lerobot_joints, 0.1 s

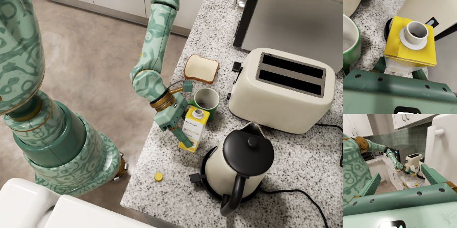R joints 50 22 -27 89 -88 98 -92, 440 -38 417, -29 96 -7, 95 29 9, 110. L joints 16 74 -59 112 7 -64 -31, 418 455 81, 74 32 -60, 60 -71 37, 56. Torso joints 502. Camera 660 262 816, -40 21 -89, 44 90 1
{"right_j1.pos": 49.8, "right_j2.pos": 21.9, "right_j3.pos": -27.2, "right_j4.pos": 88.5, "right_j5.pos": -88.5, "right_j6.pos": 97.9, "right_j7.pos": -91.6, "right_grip.pos": 100, "left_j1.pos": 16.4, "left_j2.pos": 73.7, "left_j3.pos": -59.0, "left_j4.pos": 112.1, "left_j5.pos": 6.5, "left_j6.pos": -63.5, "left_j7.pos": -30.5, "left_grip.pos": 51, "t1.pos": 501.9}

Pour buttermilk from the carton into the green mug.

{"right_j1.pos": 49.8, "right_j2.pos": 21.9, "right_j3.pos": -27.1, "right_j4.pos": 88.6, "right_j5.pos": -88.4, "right_j6.pos": 97.9, "right_j7.pos": -91.6, "right_grip.pos": 100, "left_j1.pos": 16.5, "left_j2.pos": 73.4, "left_j3.pos": -58.8, "left_j4.pos": 112.4, "left_j5.pos": 7.3, "left_j6.pos": -64.5, "left_j7.pos": -30.5, "left_grip.pos": 46, "t1.pos": 502.0}
